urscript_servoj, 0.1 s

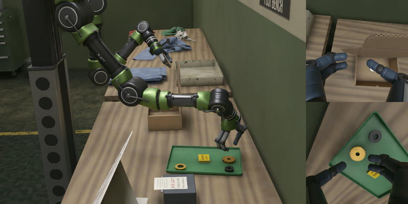R joints 16 30 63 35 -72 119, 681 -334 67, 0 0 -100, -76 -65 0, 46, tips 0 -32 129, 12 31 131, -12 31 131. L joints 22 -7 141 52 -109 84, 457 249 265, 58 1 -81, -1 -100 -2, 40, tips 0 29 129, 12 -28 130, -12 -28 131. Torso joints 651. Base. Camera 423 -1780 819, -3 94 -35, 100 2 -5
servoj([0.2835, 0.5323, 1.0969, 0.6028, -1.2509, 2.0725]) # right
rq_move(163) # right
set_thumb([0.000, -0.032, 0.129]) # right
set_index([0.012, 0.031, 0.131]) # right
set_middle([-0.012, 0.031, 0.131]) # right
servoj([0.3767, -0.1192, 2.4653, 0.9154, -1.8997, 1.4603]) # left
rq_move(173) # left
set_thumb([0.000, 0.029, 0.129]) # left
set_index([0.012, -0.028, 0.130]) # left
set_middle([-0.012, -0.028, 0.131]) # left
set_torso([0.651])
set_base([0.000, 0.000, 0.0000])

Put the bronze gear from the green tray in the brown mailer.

servoj([0.2842, 0.5415, 1.0526, 0.6282, -1.2586, 1.9990]) # right
rq_move(131) # right
set_thumb([0.000, -0.040, 0.142]) # right
set_index([0.012, 0.038, 0.143]) # right
set_middle([-0.012, 0.038, 0.143]) # right
set_thumb([0.000, 0.030, 0.130]) # left
set_index([0.012, -0.029, 0.130]) # left
set_base([0.000, 0.000, -0.0002])
